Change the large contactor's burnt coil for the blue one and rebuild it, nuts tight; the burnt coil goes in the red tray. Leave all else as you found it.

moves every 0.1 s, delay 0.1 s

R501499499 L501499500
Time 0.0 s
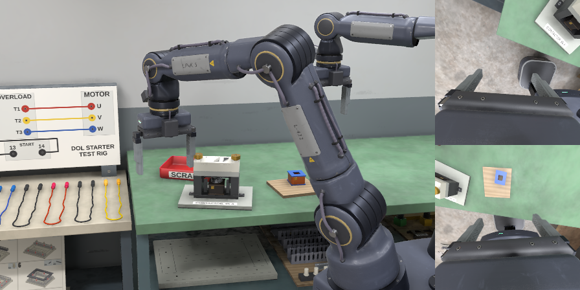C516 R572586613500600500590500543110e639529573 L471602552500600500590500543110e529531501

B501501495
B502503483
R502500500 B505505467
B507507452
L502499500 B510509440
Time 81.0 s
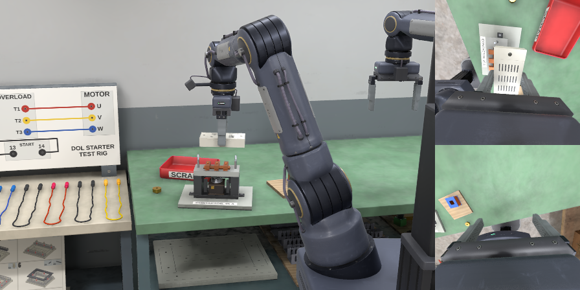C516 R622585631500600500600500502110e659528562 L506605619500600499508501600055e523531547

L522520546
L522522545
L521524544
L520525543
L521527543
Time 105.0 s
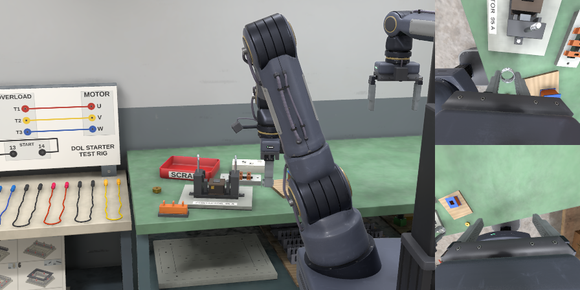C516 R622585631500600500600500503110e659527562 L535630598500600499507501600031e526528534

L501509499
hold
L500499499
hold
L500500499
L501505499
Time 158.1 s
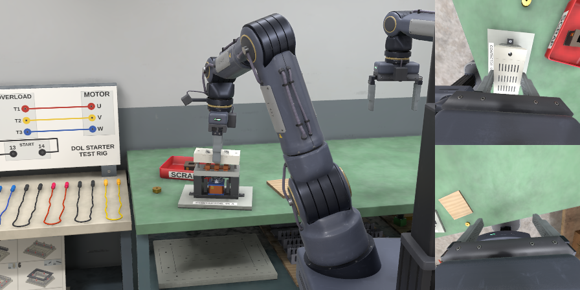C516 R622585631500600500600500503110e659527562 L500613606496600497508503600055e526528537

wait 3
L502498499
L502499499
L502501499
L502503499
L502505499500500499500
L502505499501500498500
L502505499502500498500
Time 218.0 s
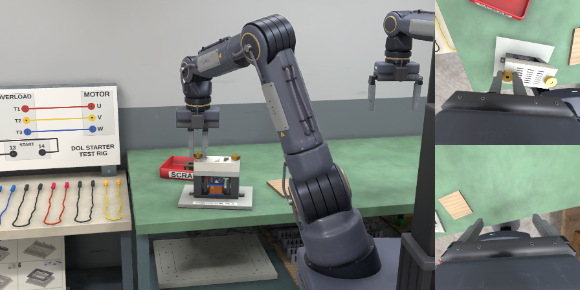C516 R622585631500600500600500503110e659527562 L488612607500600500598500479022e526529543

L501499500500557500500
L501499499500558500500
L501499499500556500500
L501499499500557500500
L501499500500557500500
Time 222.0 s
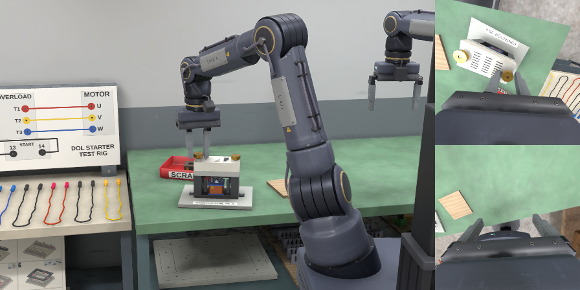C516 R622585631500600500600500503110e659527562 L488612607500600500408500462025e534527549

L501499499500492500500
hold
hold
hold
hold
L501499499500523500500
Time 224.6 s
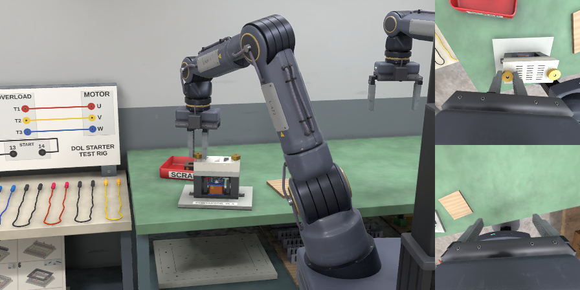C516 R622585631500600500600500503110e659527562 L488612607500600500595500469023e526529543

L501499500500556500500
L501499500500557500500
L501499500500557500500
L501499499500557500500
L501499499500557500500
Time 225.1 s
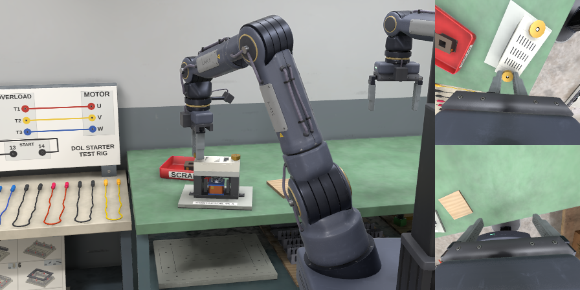C516 R622585631500600500600500503110e659527562 L488612607500600500513500401023e525529542

L501499499500557500500
L501499499500554500510
L501499499500539500508
hold
L501499499500485500500
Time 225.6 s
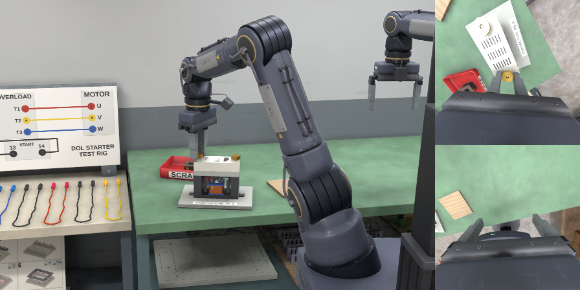C516 R622585631500600500600500502110e659527562 L488612607500600500442500418032e524529542

L501499499500459500500
L501500499500446500500
L501500499500443500500
L501499499500443500500e504499504
L501499499500443500500
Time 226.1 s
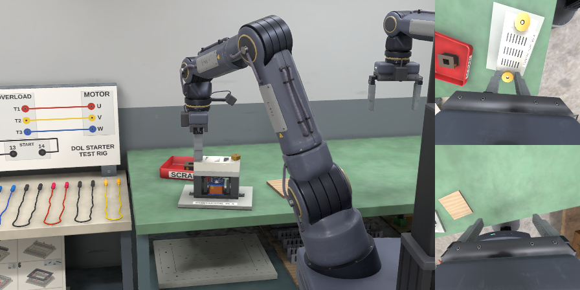C516 R622585631500600500600500502110e659527562 L488613607500600500527500404031e525529542

L501499500500443500500
L500499499500443500500
L500499499500443500500
L501499499500443500500
L501499499500444500500
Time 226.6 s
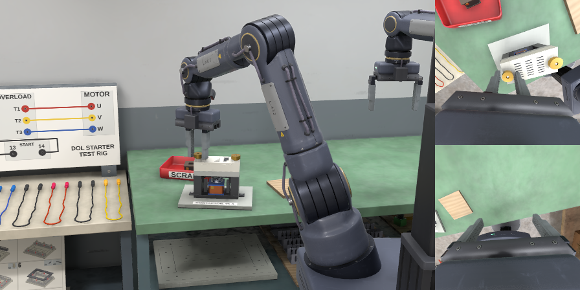C516 R622585631500600500600500503110e659527562 L488613607500600500593500464031e526529543

L501499499501444500500
L501499499501443500500
L501499499500443500500
L501499499500443500500
L501499499500443500500
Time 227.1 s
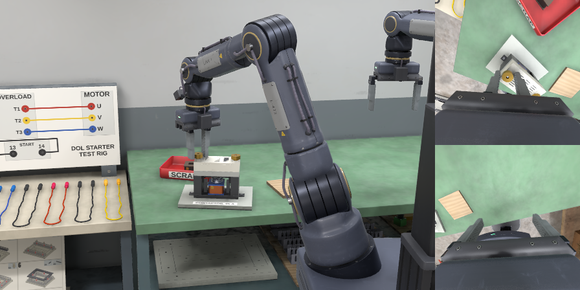C516 R622585631500600500600500503110e659527562 L488613607500600500579500561031e527528544

L501499499500443500500
L501499499500444500500
L501499499501443500500e505499504
L501499499501444500500
L501499499500442500500
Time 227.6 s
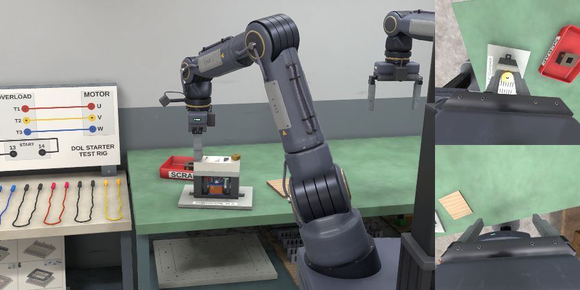C516 R622585631500600500600500503110e659527562 L488613607500600500490500599031e528528545

L500499499500442500500
L501499499500444500500
L501499499501443500500
L501499499501443500500
L501499499500443500500
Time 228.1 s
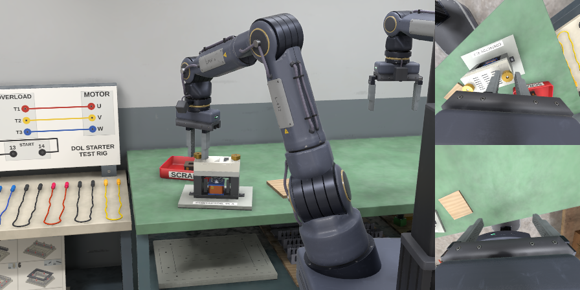C516 R622585631500600500600500503110e659527562 L488613607500600500409500541031e531528546

L501499499500444500500
L500499499500447500469
L501499499500463500500e508499507
L501499499500481500500
L501499499500492500500
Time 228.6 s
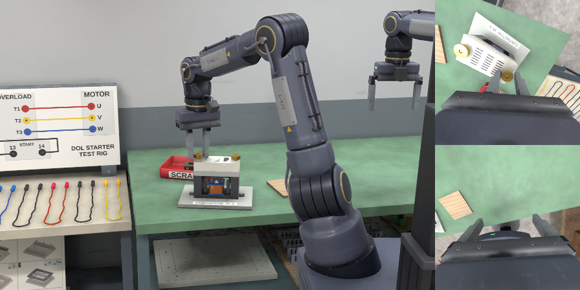C516 R622585631500600500600500503110e659527562 L488612607500600500409500458026e534527549

hold
hold
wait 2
L501500499500523500500
L501500499500546500500
L501500499500557500500
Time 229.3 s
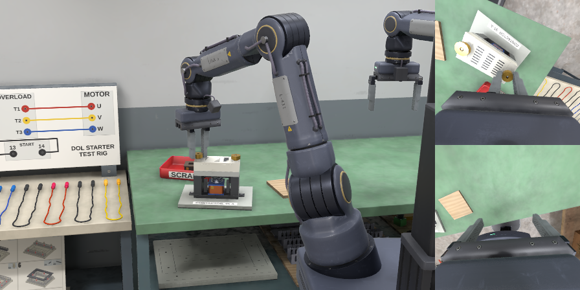C516 R622585631500600500600500503110e659527562 L488612607500600500406500466023e534527549

L501500499500556500500
L501500499500556500500
L501500499500557500500
L500500499500557500500
L500500499500557500500
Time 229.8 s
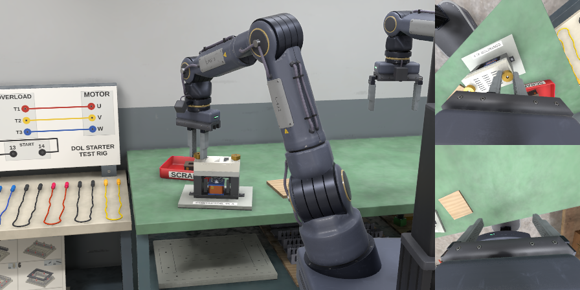C516 R622585631500600500600500503110e659527562 L488612607500600500422500563023e530528546

L500500499500556500500
L500500499500557500500
L500500499500557500500
L500500499500558500500
L500500500500556500500
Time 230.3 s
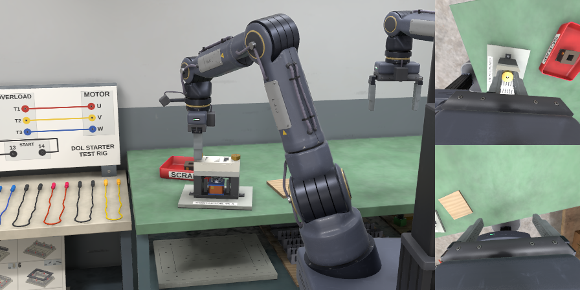C516 R622585631500600500600500502110e659527562 L488613607500600500523500597023e528528544

L500500500500557500500
L500500500500556500500
L500500500500557500500
L500500500500557500500
L500500500500558500500
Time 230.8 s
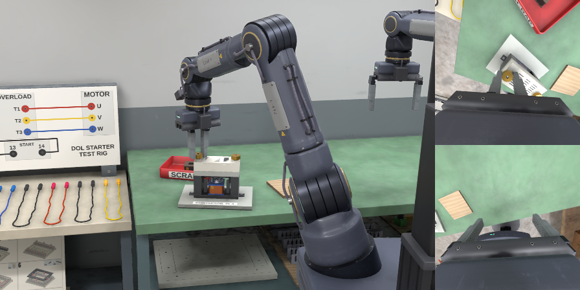C516 R622585631500600500600500503110e659527562 L488613607500600500595500530023e526529544

L501500500501556500500
L501500500501557500500
L501500500500557500500
L501500500501557500500
L501500500501557500500
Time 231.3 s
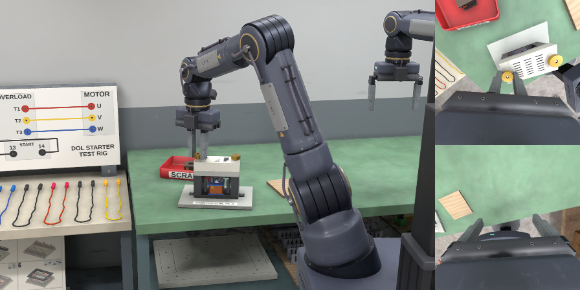C516 R622585631500600500600500503110e659527562 L488613607500600500575500434023e525529543

L501500500500557500500
L501500500501557500500
L501500500501557500500
L501500500500557500500
L501500499500554500510
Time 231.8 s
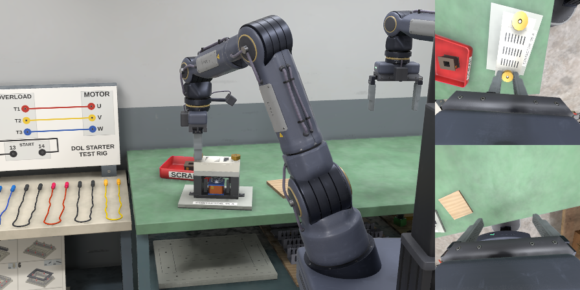C516 R622585631500600500600500503110e659527562 L488613607500600500492500400023e524529542

L501500499501538500508
hold
L501499499500485500500
L500498499500459500500
L501499500500445500500
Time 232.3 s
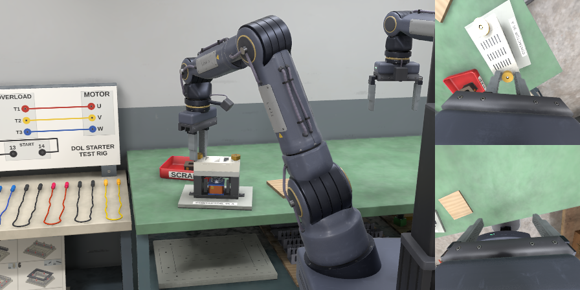C516 R622585631500600500600500502110e659527562 L488613607500600500449500414031e524529542

L501499499500444500500
L501499499500444500500
L501499499500443500500e505499503
L501499499500443500500
L501499500500443500500
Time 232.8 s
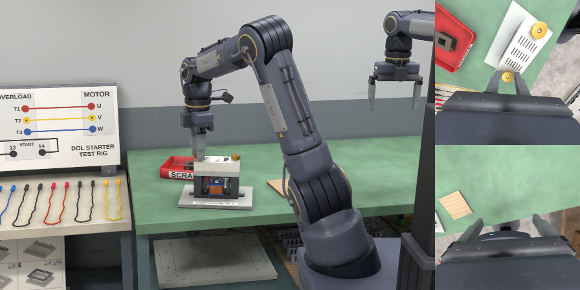C516 R622585631500600500600500502110e659527562 L488613607500600500546500411031e525529543

L500499499500443500500
L500499499500442500500
L501499499500443500500
L501499499500443500500
L501499499500443500500
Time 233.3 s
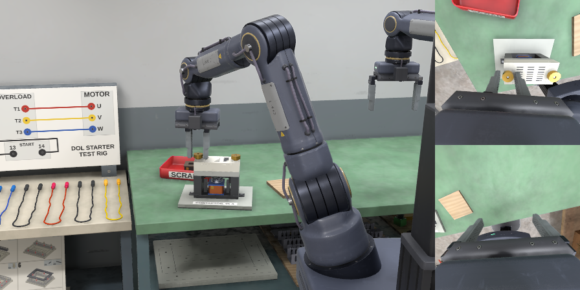C516 R622585631500600500600500503110e659527562 L488613607500600500600500494031e526529544

L501499499501444500500
L501499499501443500500
L501499499500442500500
L501499499500443500500
L501499499500444500500
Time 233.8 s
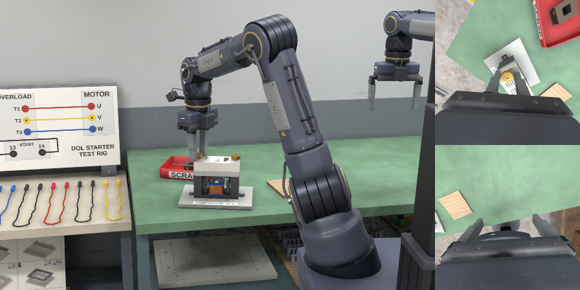C516 R622585631500600500600500503110e659527562 L488613607500600500556500583031e527528544

L501499498500444500500
L500499499500443500500
L501499499501444500500e506499505
L501499499501444500500
L501499499500443500500
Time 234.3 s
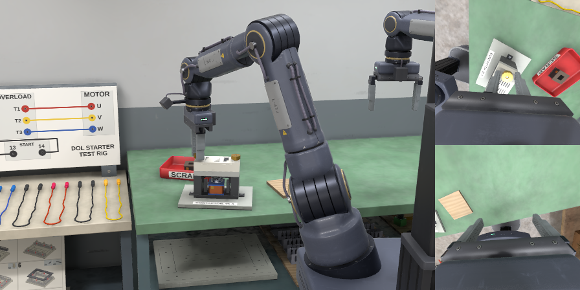C516 R622585631500600500600500503110e659527562 L488613607500600500450500587031e530528546

L501500499500443500500
L501499499500443500500
L501499499500443500500
L501499499500444500500
L501499499500446500469
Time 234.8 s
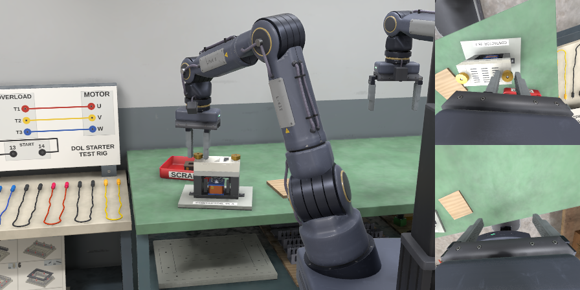C516 R622585631500600500600500503110e659527562 L488613607500600500401500512031e532528548

L501499499501462500500
L500499499500480500500
L500499499500493500500
hold
hold
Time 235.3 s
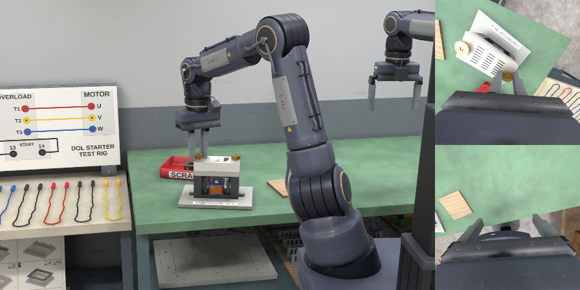C516 R622585631500600500600500503110e659527562 L488613607500600500410500456023e534527549

hold
hold
L501499499500522500500
L501499499500544500500
L501499499500554500500
L501499499500555500500
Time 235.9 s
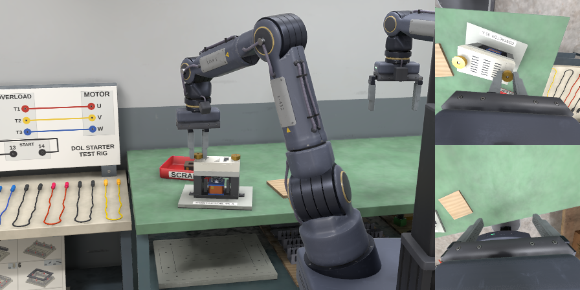C516 R622585631500600500600500503110e659527562 L488613607500600500400500495023e533528548

L501499499500555500500
L501499499500555500500
L500499499500554500500
L500499499500556500500
L500499499500555500500
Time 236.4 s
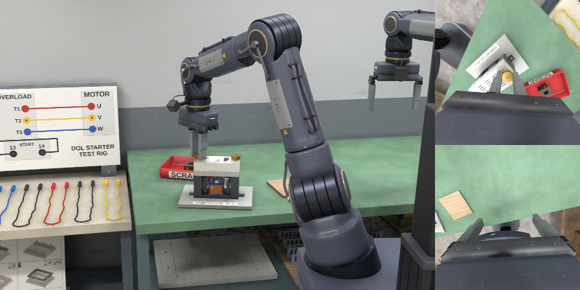C516 R622585631500600500600500503110e659527562 L488613607500600500441500581023e530528546

L500499499500555500500
L500499499500556500500
L500499499500554500500
L500499500500554500500
L500499500501555500500
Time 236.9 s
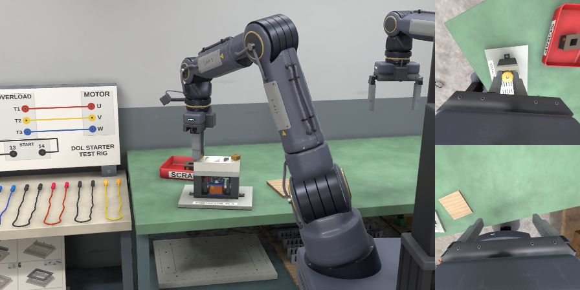C516 R622585631500600500600500502110e659527562 L488613607500600500545500589023e527528544

L500499500501555500500
L500499500500555500500
L500499500500554500500
L501499500501555500500
L501499500500555500500
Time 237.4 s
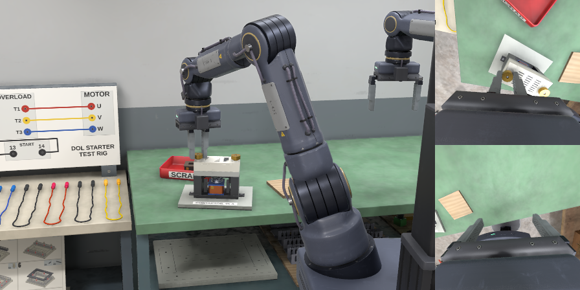C516 R622585631500600500600500503110e659527562 L488613607500600500598500521023e526529544

L501499500500556500500
L501499500500555500500
L501499500500553500500
L501500500500544500500
L501500500500535500500
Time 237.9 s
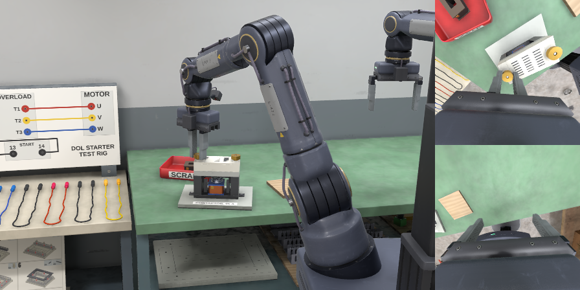C516 R622585631500600500600500503110e659527562 L488613607500600500567500426023e525529543

L501500500500529500500
L501501500500528500500
L501501500500529500500
L501501500500529500500
L501501499500529500500
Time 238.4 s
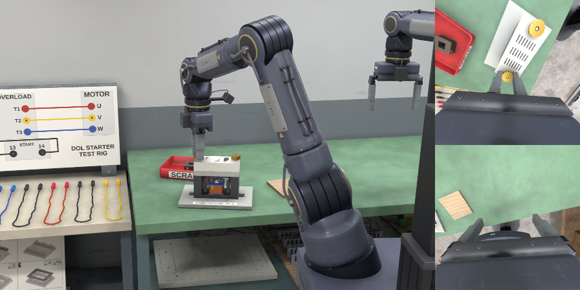C516 R622585631500600500600500503110e659527562 L488613607500600500523500403023e525529542

L501501499500529500500
L501501499500522500500
L501499499500492500500
hold
hold
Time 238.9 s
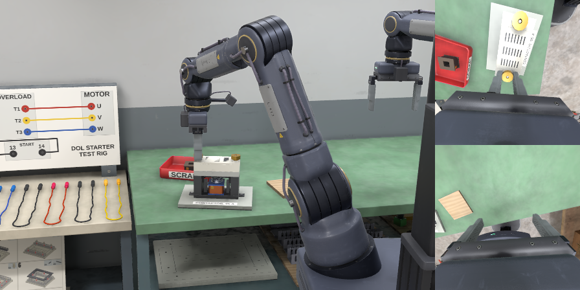C516 R622585631500600500600500502110e659528562 L488613607500600500507500400023e525529542

hold
hold
L501499499500498500516
hold
hold
hold
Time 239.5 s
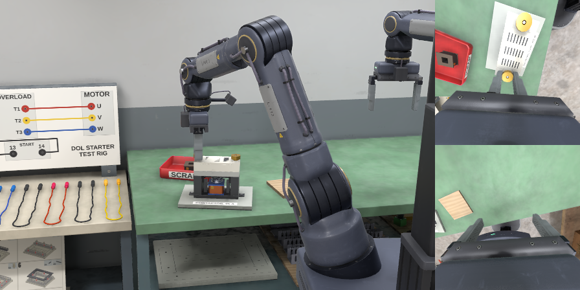C516 R622585631500600500600500502110e659527562 L488613607500600500509500400030e525529542

hold
hold
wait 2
L500492499
L501483498500499500500
L505472495501493500500
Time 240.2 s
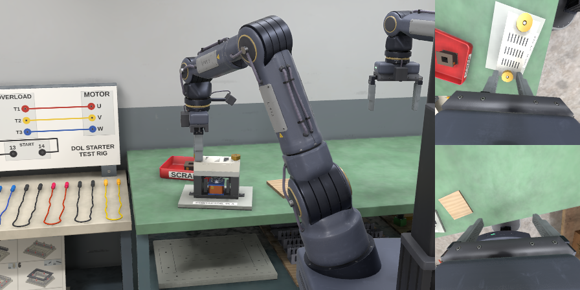C516 R622585631500600500600500503110e659527562 L488612607500600500510500401039e525529542

L509466490501486500500
L517466481500482500500
L524472473499480500500
L530480467500480500500
L531486465500480500500
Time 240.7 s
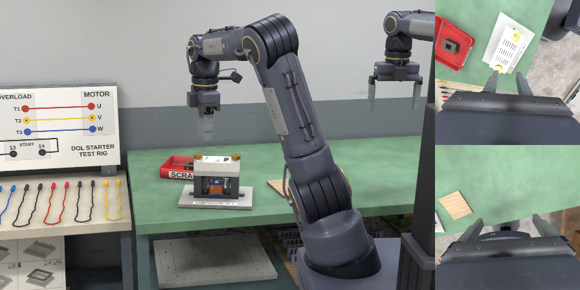C516 R622585631500600500600500503110e659527562 L495596598500600500538500407039e527528524

L531492465500480500500
L527497470499480500500
L520501478499481499500
L513502485500483499500
L506502493500490499500
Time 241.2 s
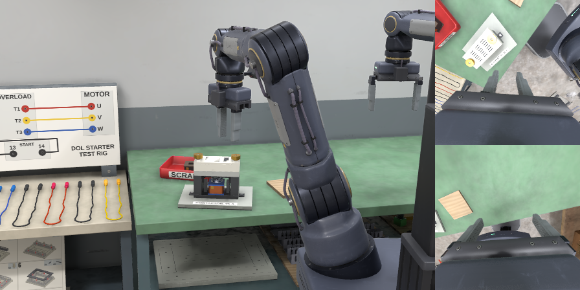C516 R622585631500600500600500503110e659528562 L508593584500600500565500424039e528530509

L502500497500496500500
hold
L501499499
hold
hold
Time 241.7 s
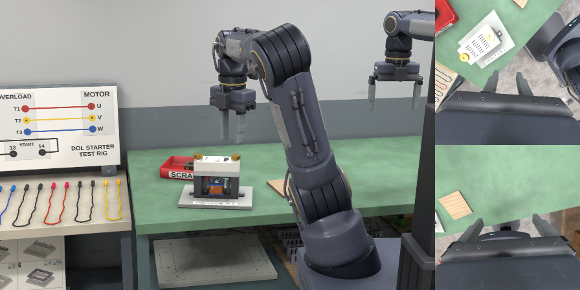C516 R622585631500600500600500503110e659528562 L509594582500600500572500431039e529531507

hold
hold
hold
hold
hold
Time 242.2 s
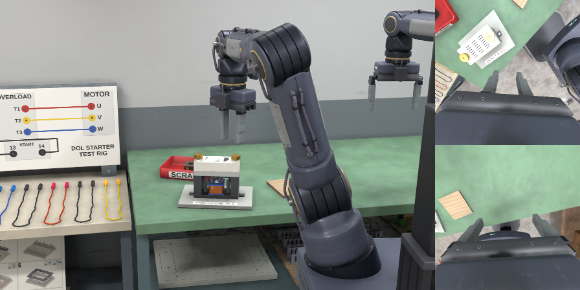C516 R622585631500600500600500503110e659528562 L509594583500600500572500431039e529531507

done
